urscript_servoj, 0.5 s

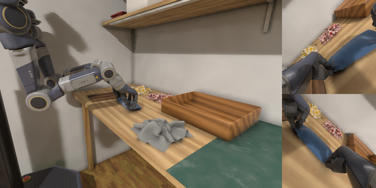R joints -36 16 47 97 6 -72 -28, 517 -181 789, 4 1 -100, 97 25 4, 0, tips 13 46 124, 22 50 126, 3 52 126, -13 47 121, -28 49 109. L joints -13 21 -18 86 -13 -72 32, 531 23 785, 4 -1 -100, -100 2 -4, 0, tips 15 -40 126, 21 -53 126, 8 -50 127, -12 -47 122, -28 -49 110. Torso joints 553. Base. Camera 226 -893 1070, 44 86 -27, 89 -46 1
servoj([-0.6274, 0.2848, 0.8158, 1.6893, 0.1020, -1.2650, -0.4853]) # right
rq_move(255) # right
set_thumb([0.013, 0.046, 0.124]) # right
set_index([0.022, 0.050, 0.126]) # right
set_middle([0.003, 0.052, 0.126]) # right
set_ring([-0.013, 0.047, 0.121]) # right
set_little([-0.028, 0.049, 0.109]) # right
servoj([-0.2334, 0.3713, -0.3215, 1.4960, -0.2334, -1.2544, 0.5591]) # left
rq_move(255) # left
set_thumb([0.015, -0.040, 0.126]) # left
set_index([0.021, -0.053, 0.126]) # left
set_middle([0.008, -0.050, 0.127]) # left
set_ring([-0.012, -0.047, 0.122]) # left
set_little([-0.028, -0.049, 0.110]) # left
set_torso([0.553])
set_base([0.000, 0.000, 0.0000])

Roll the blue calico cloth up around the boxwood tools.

servoj([-0.6282, 0.2827, 0.8160, 1.6917, 0.1029, -1.2657, -0.4844]) # right
set_thumb([0.017, 0.064, 0.117]) # right
set_index([0.020, 0.039, 0.121]) # right
set_middle([0.004, 0.045, 0.123]) # right
set_ring([-0.013, 0.047, 0.122]) # right
servoj([-0.2380, 0.3691, -0.3221, 1.5078, -0.2406, -1.2699, 0.5696]) # left
rq_move(254) # left
set_thumb([0.019, -0.075, 0.108]) # left
set_index([0.020, -0.034, 0.118]) # left
set_middle([0.005, -0.038, 0.120]) # left
